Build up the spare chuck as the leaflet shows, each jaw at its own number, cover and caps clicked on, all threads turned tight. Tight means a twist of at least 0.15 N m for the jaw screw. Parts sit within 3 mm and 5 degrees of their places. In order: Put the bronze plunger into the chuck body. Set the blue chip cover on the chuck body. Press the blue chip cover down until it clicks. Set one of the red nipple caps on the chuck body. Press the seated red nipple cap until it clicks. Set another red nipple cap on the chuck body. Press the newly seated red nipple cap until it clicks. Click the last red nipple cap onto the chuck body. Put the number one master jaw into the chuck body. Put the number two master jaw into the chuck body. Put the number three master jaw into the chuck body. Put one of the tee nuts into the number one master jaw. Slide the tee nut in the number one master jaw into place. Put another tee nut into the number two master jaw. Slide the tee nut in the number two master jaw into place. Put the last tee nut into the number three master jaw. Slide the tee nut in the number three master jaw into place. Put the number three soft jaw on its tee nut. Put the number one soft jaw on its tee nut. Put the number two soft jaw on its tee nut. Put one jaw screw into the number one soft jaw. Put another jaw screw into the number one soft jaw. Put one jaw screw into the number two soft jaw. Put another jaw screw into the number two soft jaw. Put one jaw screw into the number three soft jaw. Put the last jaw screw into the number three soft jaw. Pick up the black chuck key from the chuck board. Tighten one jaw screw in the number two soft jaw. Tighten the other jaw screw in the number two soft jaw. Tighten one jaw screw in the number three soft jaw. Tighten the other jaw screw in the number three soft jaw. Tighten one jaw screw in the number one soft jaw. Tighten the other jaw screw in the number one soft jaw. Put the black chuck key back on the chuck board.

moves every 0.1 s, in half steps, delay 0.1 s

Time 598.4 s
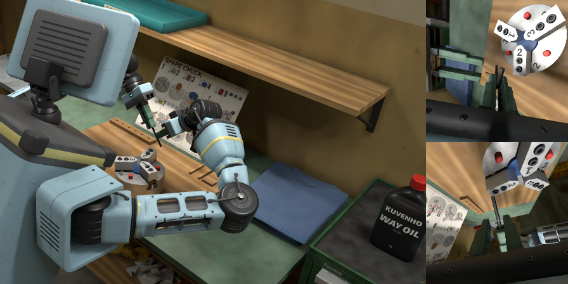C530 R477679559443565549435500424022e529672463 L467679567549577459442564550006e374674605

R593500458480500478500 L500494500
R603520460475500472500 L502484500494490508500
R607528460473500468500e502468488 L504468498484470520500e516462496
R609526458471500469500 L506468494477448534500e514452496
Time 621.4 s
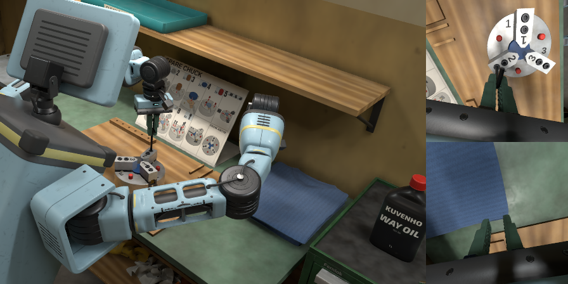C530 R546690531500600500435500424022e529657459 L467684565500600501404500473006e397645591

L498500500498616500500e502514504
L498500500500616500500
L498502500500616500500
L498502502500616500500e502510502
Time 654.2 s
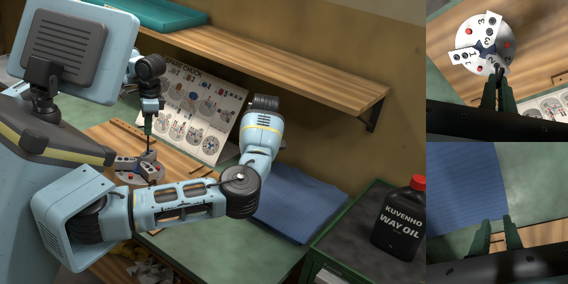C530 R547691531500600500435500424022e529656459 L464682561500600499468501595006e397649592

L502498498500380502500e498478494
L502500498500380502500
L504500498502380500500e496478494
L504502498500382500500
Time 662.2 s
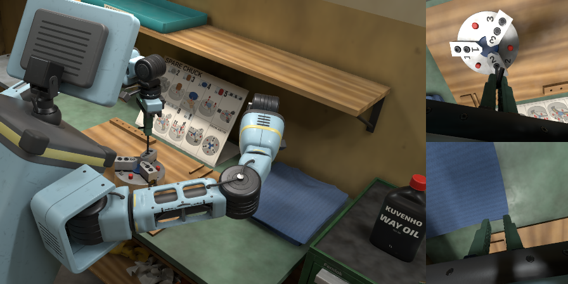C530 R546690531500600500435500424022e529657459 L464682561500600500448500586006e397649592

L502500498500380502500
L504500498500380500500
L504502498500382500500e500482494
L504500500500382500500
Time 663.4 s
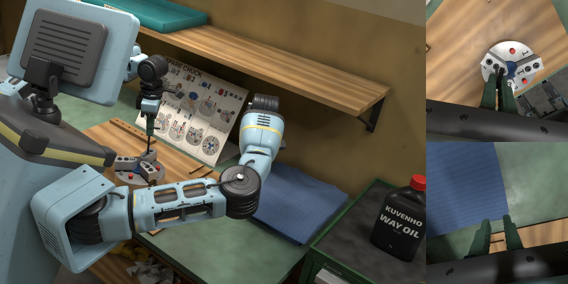C530 R547690531500600500435500424022e529657459 L466682561500600500509500400006e395636588

L498500502500382500500e492472488
L498500502500382500500
L498498502500380500500e492470486
L496500502500380500500
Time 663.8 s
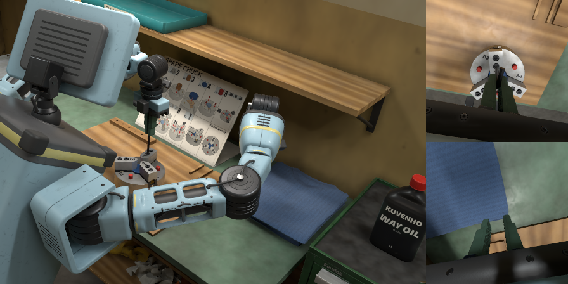C530 R547690531500600500435500424022e529657459 L466682561500600500583500445006e393630586

L496500502500384500500
L496502500500404500500
L498504500500430500500e500506504
L500506500500460500500
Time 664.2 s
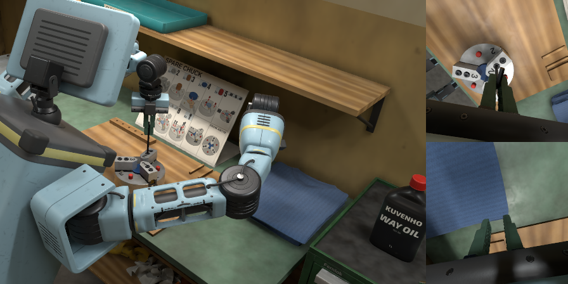C530 R546690531500600500435500424022e529657459 L465682562500600500598500519006e391625584

L500508500
L500506500500504500500
L500504500500512500500
L500504500500512500500
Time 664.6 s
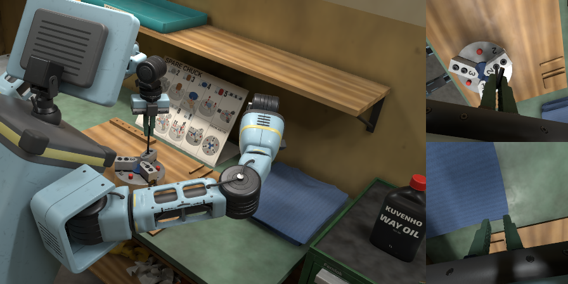C530 R546690531500600500435500424022e529657459 L465683562500600500596500528006e392627585

hold
hold
L500500500500494500500
L500498500500490500500
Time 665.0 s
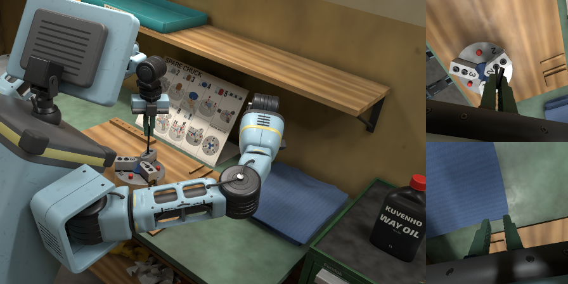C530 R546690531500600500435500424022e529657459 L465683562500600500597500525006e392627585

L498498500500490500500
L498500500500492500500
L498502502500498500500
L500502502500504500500
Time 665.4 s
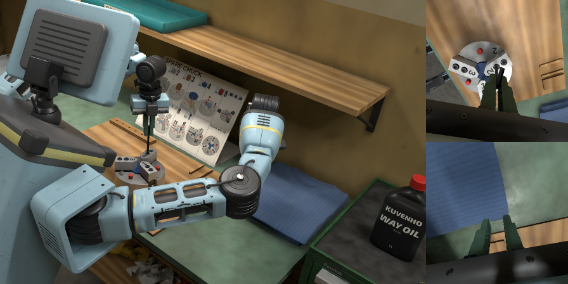C530 R546690531500600500435500424022e529657459 L465683562500600500595500532006e391627585

L500500500500506500500
L498500498
L498502498500498502500
L500502500498494502500
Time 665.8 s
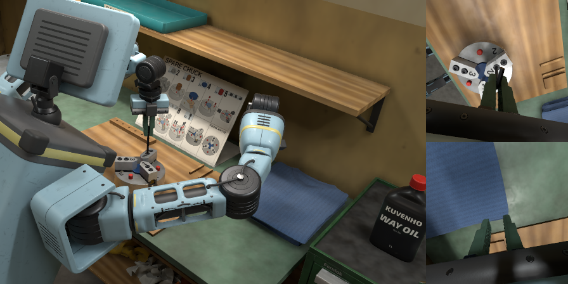C530 R547690531500600500435500424022e529657459 L465683562500600500596499529006e391627585

L500502500498502502500
L500504500500514500500
L500504500500512500500
hold
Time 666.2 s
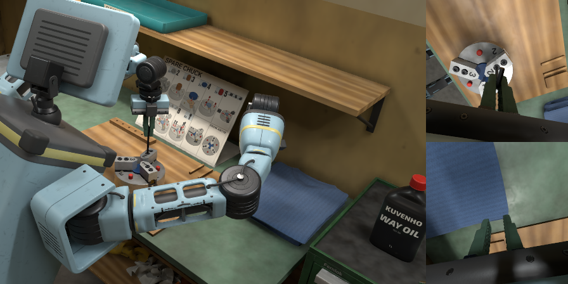C530 R547690531500600500435500424022e529657459 L465684562500600500597500525006e392628585

hold
L502500500500548500500
L504500500500598500500
L504500498500614500500e506526512
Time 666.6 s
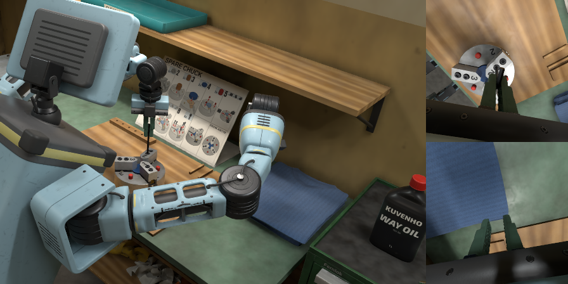C530 R546690531500600500435500424022e529657459 L465684562500600500600500500006e392629586

L504500498498616500500
L504502498498616500500e506526510
L502502496498616500500
L502502496500616500500e506520506
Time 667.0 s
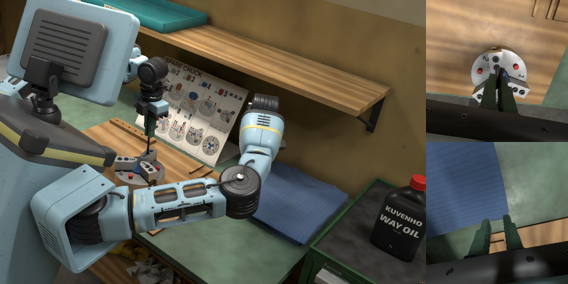C530 R546691531500600500435500424022e529657459 L466684562500600500565500424006e394635588

L502502496498616500500
L500502496498616500500
L500502496498616500500e504520506
L498502496498614500500
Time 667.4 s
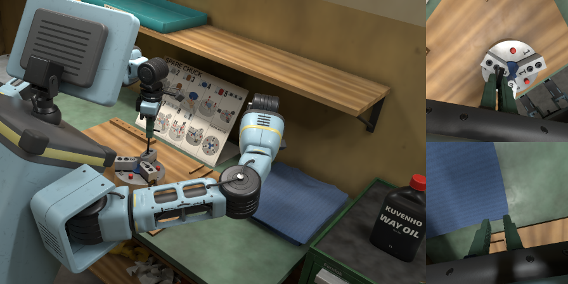C530 R546690531500600500435500424022e529657459 L466684561500600500483500401006e396640590

L498502496500614500500
L498502496500616498500e502520506
L496502496498616500500
L496502498498616500500e504516504
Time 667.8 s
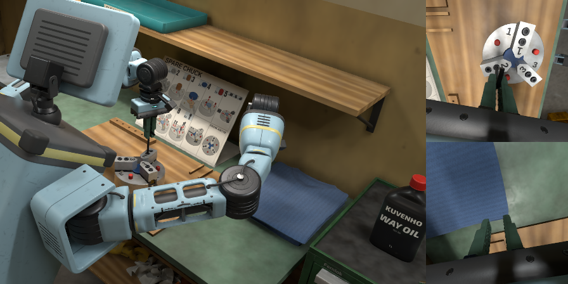C530 R546691531500600500435500424022e529657459 L465684560500600500414500449006e397644591

L496502498498616500500
L496502500498616500500
L496502500500616500500e500514504
L498502500500616500500
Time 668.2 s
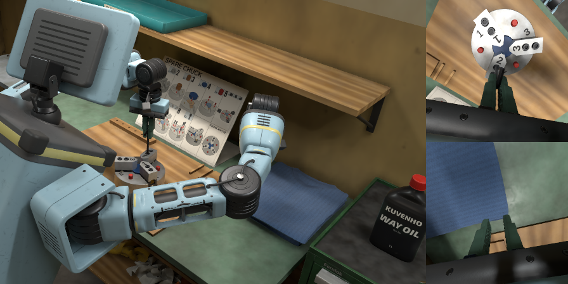C530 R546690531500600500435500424022e529656459 L465684560500600500405500533006e397649592

L498502502498616500500
L498502502498616500500e500516504
L498502504498616500500
L498502504500616500500
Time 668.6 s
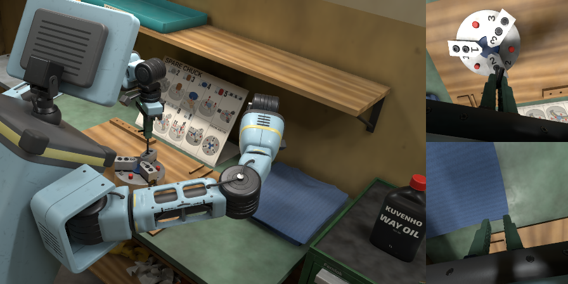C530 R546690531500600500435500424022e529657459 L464685561500600500464500593006e398652592

L500502504500608500500e500510502
L500502502500568500500
hold
L500500500500504500500
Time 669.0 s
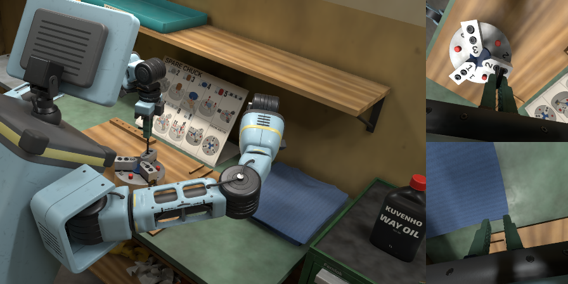C530 R546690531500600500435500424022e529657459 L464685561500600500526500597006e398654593

L500500500
hold
hold
L500492500500498500500
L500486500500494500500e496482498
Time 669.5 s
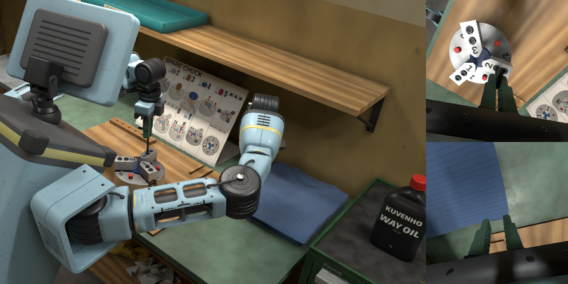C530 R546690531500600500435500424022e529657459 L464685561500600500526500597006e398654593

L500486500500484500500e494478498
L500490500500468500500
L500496498500436500500
L500498496500404500500e498488498
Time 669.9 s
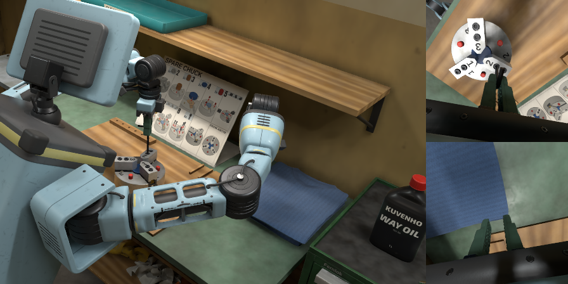C530 R546690531500600500435500424022e529657459 L464682561500600500507500600006e398650592

L500500496500388500500
L502500496500382500500e498482496
L502500496500382500500
L502500498500382500500e496480496
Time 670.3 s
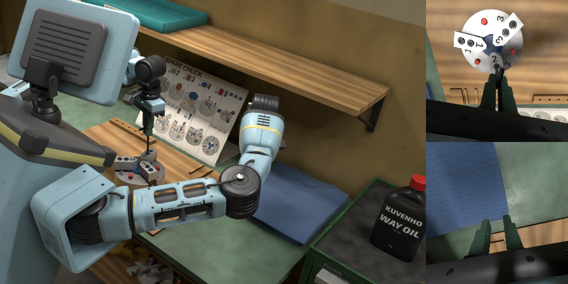C530 R546690531500600500435500424022e529657459 L464682560500600500430500571006e397648592

L504502498500382500500
L504500500500380500500e498480494
L504500498500382500500
L504500500500382500500e496478494
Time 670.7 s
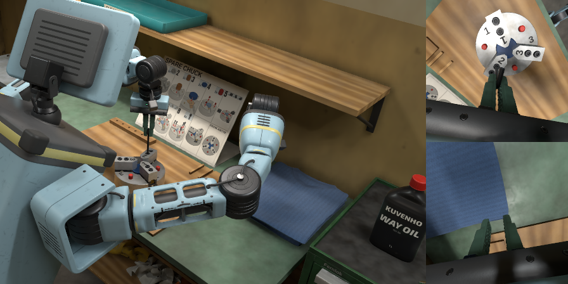C530 R547691531500600500435500424022e529657459 L465682560500600500400500490006e396644591

L504500502500382500500
L502498502500380500500e496476492
L502502502498380500500
L502500504498382500500e494476492
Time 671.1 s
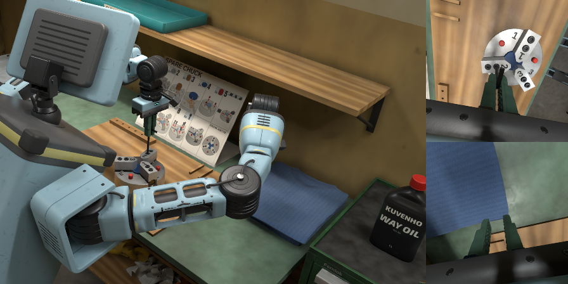C530 R546691531500600500435500424022e529656459 L466682560500600500445500416006e396639589

L500500504500380500500
L500498504500380502500
L498500502500382500500e494474490
L498500504500380500500
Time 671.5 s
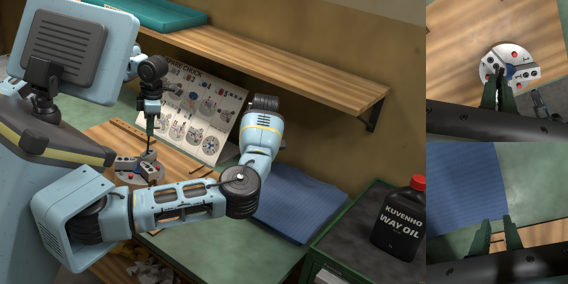C530 R546690531500600500435500424022e529657459 L466682561500600500531500405006e394635588

L498500504500382500500e492472488
L498500504500380500500
L496500502500380500500e492468484
L496500500500384500500
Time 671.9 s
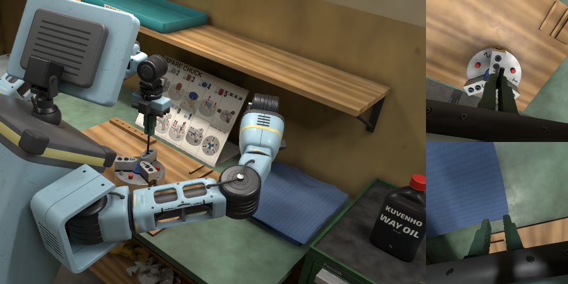C530 R547690531500600500435500424022e529657459 L465683562500600500594500465006e392628585

L496500500500404500500e496494498
L498504500500430500500e500514510
L498508500500460500500
L500508500
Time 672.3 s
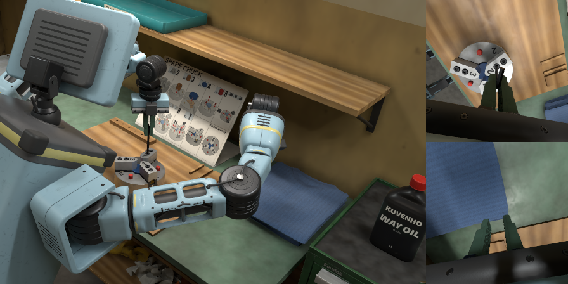C530 R546690531500600500435500424022e529657459 L465683562500600500596500528006e391626584

L500506500500504500500
L500504500500514500500
L500504500500512500500
hold
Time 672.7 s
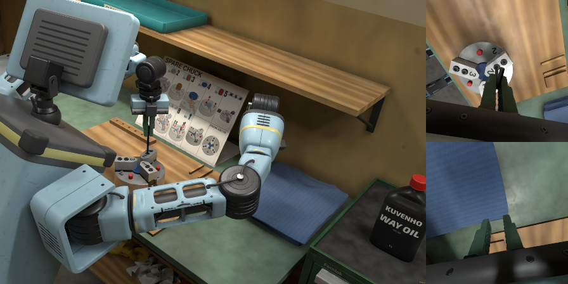C530 R546690531500600500435500424022e529657459 L465684562500600500597500525006e392627585

hold
L500502500500496500500
L500498500500490500500
L500500500500490500500
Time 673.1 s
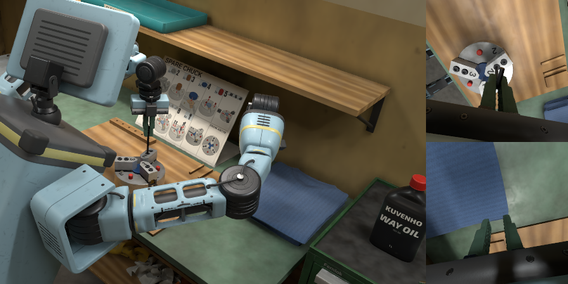C530 R546690531500600500435500424022e529657459 L465684562500600500596500527006e392627585

R500500500 L500500500500492500500
L500502502500498500500
L502502502500504500500
L502502502500506500500
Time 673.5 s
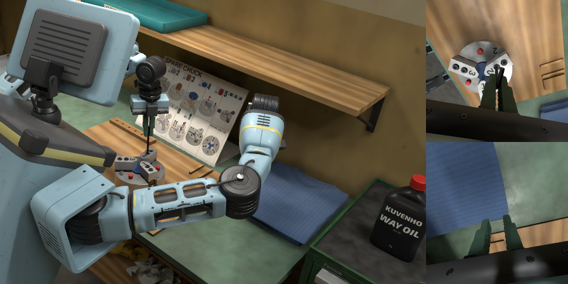C530 R546690531500600500435500424022e529657459 L465684562500600500595500531006e391627585

L500502502
L500500500500498500500
L500500500500494500500
L500502500500502500500
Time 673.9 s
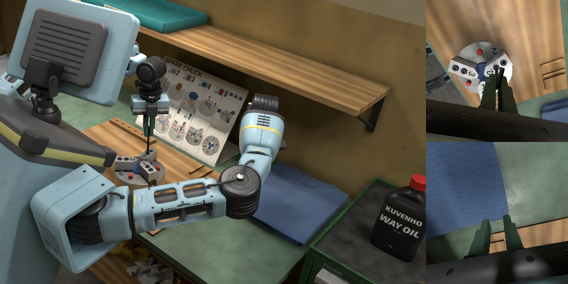C530 R546690531500600500435500424022e529657459 L465684562500600500595500530006e392627585

L500502500500514500500
L500500500500512500500
L500500498
hold
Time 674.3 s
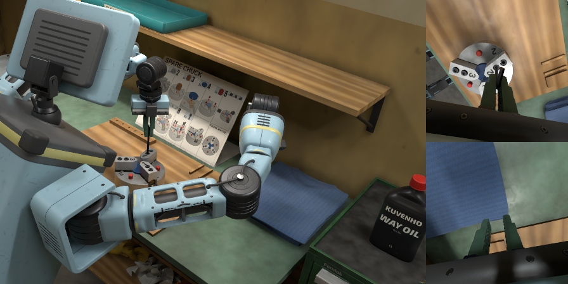C530 R546690531500600500435500424022e529657459 L465684562500600500597500525006e392628585

hold
L500500500
L500500500500508500500
L502500500500548500500
L502502500500590500500e506520510
L504502500498610500500
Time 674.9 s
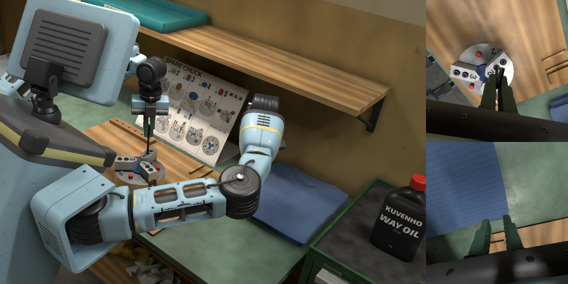C530 R546690531500600500435500424022e529657459 L465684562500600500600500510006e392629586

L504502498498614500500
L504502496500616500500e508524508
L502502496500616498500
L502502496498614500500e508522506
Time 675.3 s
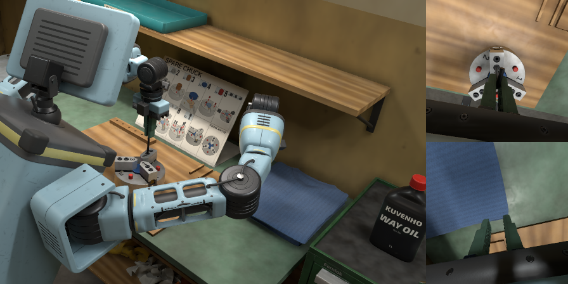C530 R546691532500600500435500424022e529656459 L466684561500600500573500432006e394635588

L502502496498610500500
L502502496500590500500
L500502496498570500500
L500502498498560500500e500510504
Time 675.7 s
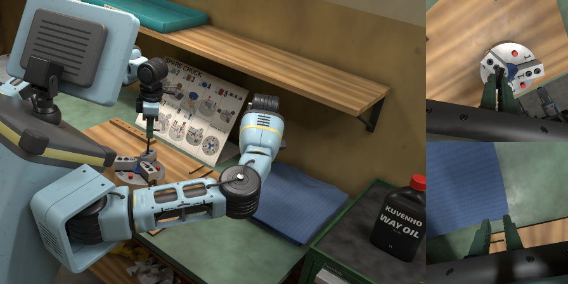C530 R546691531500600500435500424022e529657459 L466684561500600500503500400006e395639589

L500502498498558500500
L500502498500558500500
L500502496500558500500
L500502498500556500500e502508502
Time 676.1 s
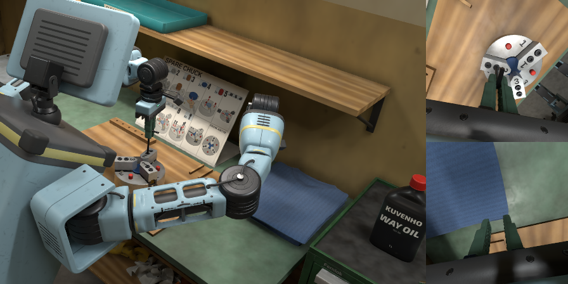C530 R546690531500600500435500424022e529657459 L466684561500600500459500409006e396642590

L498502498498556500500
L498504498498558498500
L498504498498558498500
L498502498500558500500e500506502
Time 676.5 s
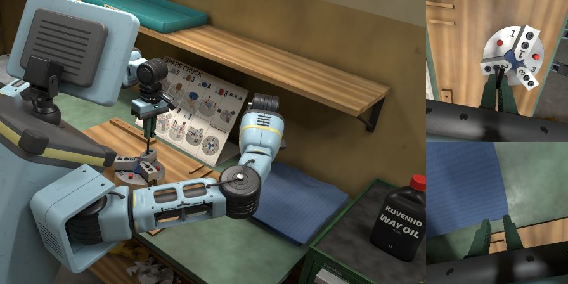C530 R546690531500600500435500424022e529656459 L465685560500600500425500434006e396644591

L500500498500558500500
L500500498500558500500
L498500498498556500500
L498500498498556500500
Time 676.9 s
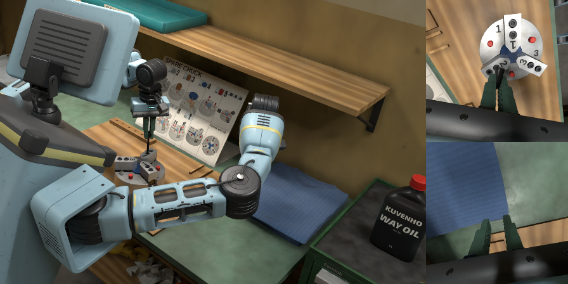C530 R546690531500600500435500424022e529657459 L465685560500600500404500473006e397646591

L498500498498558500500e500506502
L498502498500558500500
L498502500500558500500
L498502500498558500500
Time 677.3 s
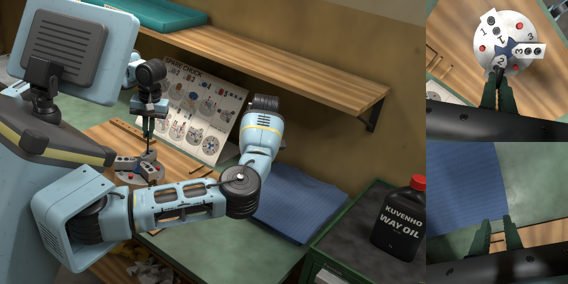C530 R546690531500600500435500424022e529657459 L465685560500600500401500515006e397648592

L498502500498556500500e498502502
L498502500498558500500e492484500
L498502500500558500500
L498502500500558500500e500498500
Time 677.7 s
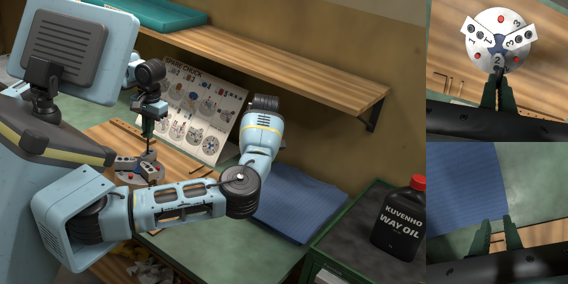C530 R546690531500600500435500424022e529657459 L464685560500600500417500556006e396648592

L498502502500558500500
L500502502500558500500
L500502502500556500500
L500502500500542500500
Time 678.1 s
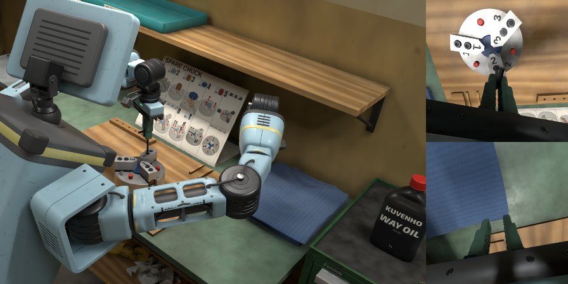C530 R546691531500600500435500424022e529656459 L464685561500600500448500585006e396648592

L500500500500496500500
hold
hold
hold
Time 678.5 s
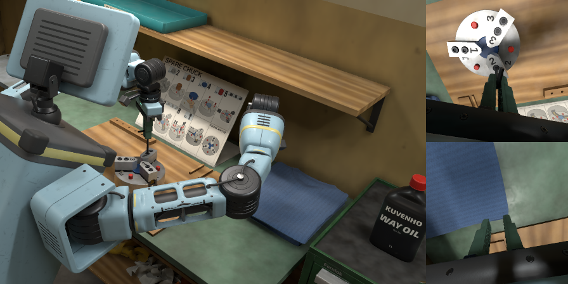C530 R546691531500600500435500424022e529656459 L464685561500600500456500590006e397649592

hold
L500488500500498500500e498482496
L500478500500494500500e496472494
L500478500500482500500e498478494
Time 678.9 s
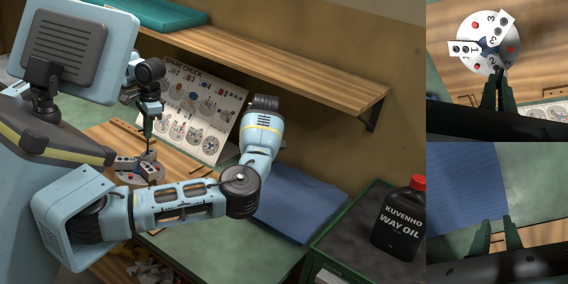C530 R547691531500600500435500424022e529656459 L464683561500600500455500589006e396648592

L500486498500468500500e498486496
L496494494500438500500e498484496
L488498490500408500500
L484500488500392500500e488480500
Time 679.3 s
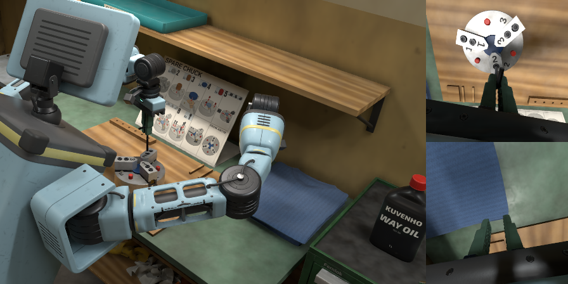C530 R547691531500600500435500424022e529656459 L463681560500600500426500567006e396644591

L484500488500388502500e486474498
L486500490500386502500e484474498
L486500490500386500500e484476498
L486500492500386500500e484474496
